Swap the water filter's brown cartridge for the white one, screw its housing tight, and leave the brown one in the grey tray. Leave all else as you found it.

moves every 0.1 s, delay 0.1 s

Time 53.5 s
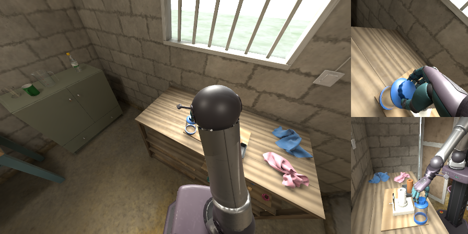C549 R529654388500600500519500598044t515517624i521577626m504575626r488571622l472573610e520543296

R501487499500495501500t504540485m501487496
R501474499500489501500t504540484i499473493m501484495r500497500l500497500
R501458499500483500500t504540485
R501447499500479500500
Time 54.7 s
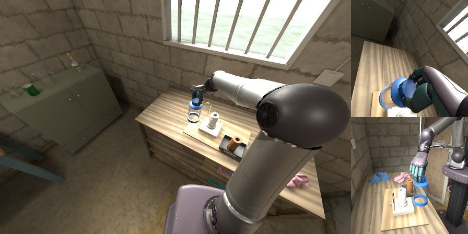C549 R531618389500600500464500593041t515521624i521577625m504576625r488568622l472570610e547534282

R540481503500475500500
R546488503500475501500
R552494504500475501500
R555498504500475501500
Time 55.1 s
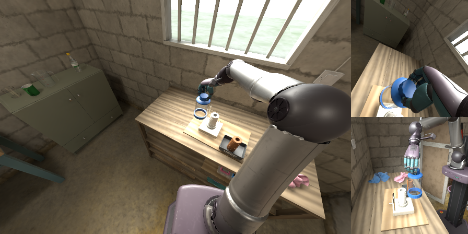C549 R544609390500600500436500577041t515521624i521577625m504576625r488568622l472570610e555536286

R554500504500476500500
R552501504500478500500
R543501503500481500500
R533501502500485500500
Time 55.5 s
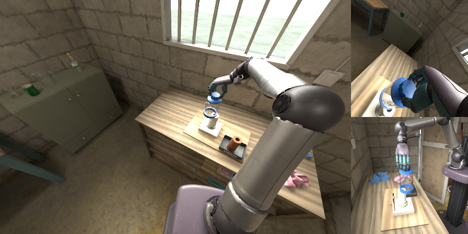C549 R561609392500600500417500556041t515521624i521577625m504576625r488568622l472570610e566543294

R520500500500491500500
hold
hold
hold
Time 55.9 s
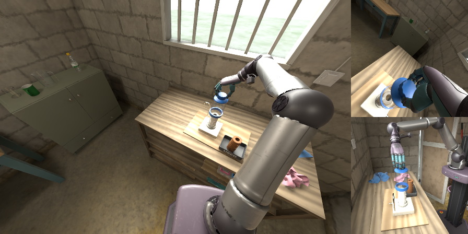C549 R570609392500600500410500545041t515521624i521577625m504576625r488568622l472570610e571548299

R500499499
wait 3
R499499499
hold
hold
R500503499500495500500t503540484
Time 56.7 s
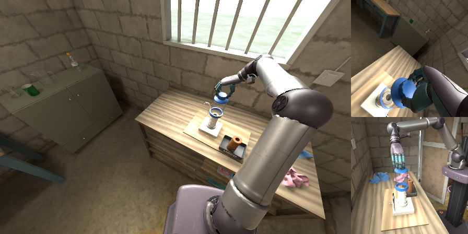C549 R570610392500600500411500545041t515521624i521577625m504576625r488568622l472570610e571548299

R500509499500490500500
R500516500500483500500
R500522500500479500500
R500525499500477500500
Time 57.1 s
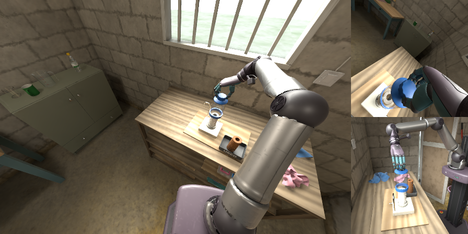C549 R570611393500600500408500539041t514521624i521577625m504576625r488568622l472570610e573551302

R500527499500476500500
R499528499500475500500
R499528499500475500500
R500528499500475500500
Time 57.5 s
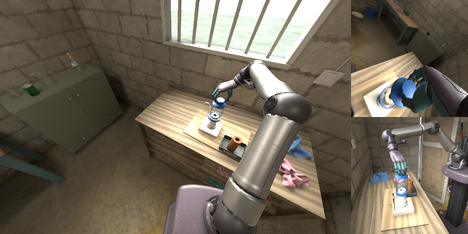C549 R570621393500600500400500510041t514521624i521577625m504576625r488568622l472570610e576559309

R500528499500475500500
R500527499500476501500
R499526499500477500500
R500523498500480500500
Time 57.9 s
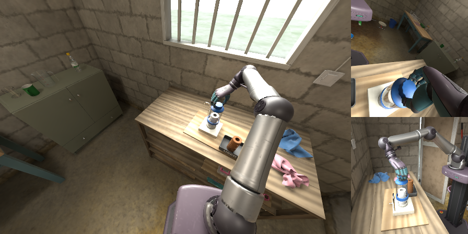C549 R570631393500600500402500481041t514521624i521577625m504576625r488568622l472570610e576568317

R499520498500483500500
R500516498500489500500
R500514499
R500513498
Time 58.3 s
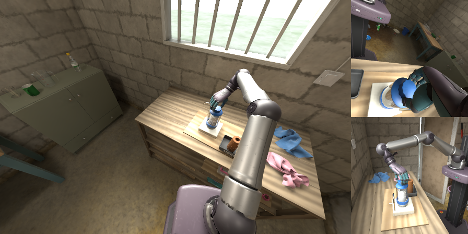C549 R570638393500600500408500461041t514521624i521577625m504576625r488568622l472570610e576575322

R500513498
R501509498
hold
hold
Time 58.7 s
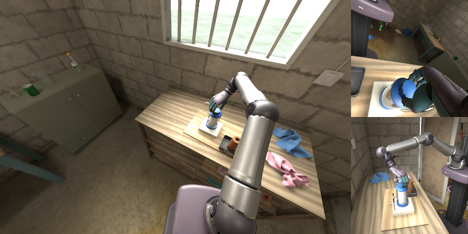C549 R570643393500600500408500460041t514520624i521577625m504575625r488568622l472570610e576576322

R499500498500510500500
R499500498500521500500
R499499497500536500500
R499500497500548500500
